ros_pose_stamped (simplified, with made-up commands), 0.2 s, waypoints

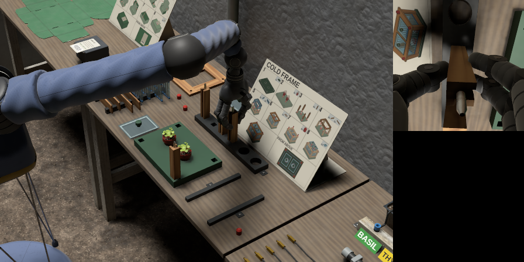R 835 -336 893, -1 0 -100, -100 -1 1, 20, tips 0 -21 176, 15 21 177, -15 21 178. Base. Camera -245 -1785 2237, 43 67 -61, 84 -54 -1
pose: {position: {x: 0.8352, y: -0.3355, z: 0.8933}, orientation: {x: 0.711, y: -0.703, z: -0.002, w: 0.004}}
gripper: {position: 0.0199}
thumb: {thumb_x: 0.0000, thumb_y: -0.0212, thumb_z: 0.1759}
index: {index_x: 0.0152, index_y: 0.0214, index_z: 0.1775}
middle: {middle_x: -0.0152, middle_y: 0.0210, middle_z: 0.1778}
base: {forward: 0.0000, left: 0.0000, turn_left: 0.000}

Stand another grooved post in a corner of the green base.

pose: {position: {x: 0.8276, y: -0.3394, z: 0.9178}, orientation: {x: 0.711, y: -0.703, z: -0.001, w: 0.003}}
gripper: {position: 0.0053}
thumb: {thumb_x: 0.0000, thumb_y: -0.0026, thumb_z: 0.1684}
index: {index_x: 0.0152, index_y: 0.0087, index_z: 0.1730}
middle: {middle_x: -0.0152, middle_y: 0.0072, middle_z: 0.1728}
